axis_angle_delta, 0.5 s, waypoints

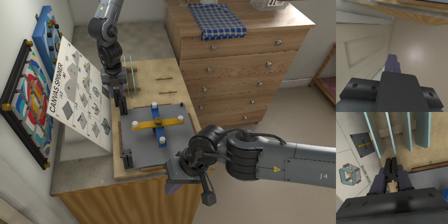R 419 -229 886, 0 0 -100, -100 5 0, 30. L 294 250 966, 37 0 -93, -93 0 -37, 0. Base. Camera 373 506 1572, -16 -65 -74, -98 19 4

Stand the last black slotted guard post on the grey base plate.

right position: 0.0 0.0 1.3; rotation: -0.56 -0.69 -0.46 0.1; gripper: 0.0
base: 0.0 0.0 0.0
